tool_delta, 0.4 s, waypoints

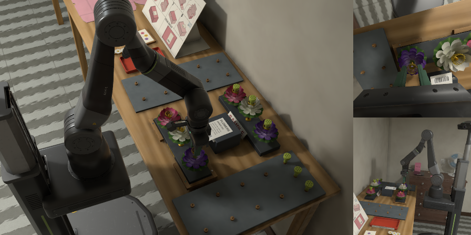R 71 1124 822, 0 100 0, -29 0 96, 26. Base. Camera 2060, 0 76 65, 100 0 0

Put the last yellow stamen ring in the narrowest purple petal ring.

R499500508500500500497 B500500500
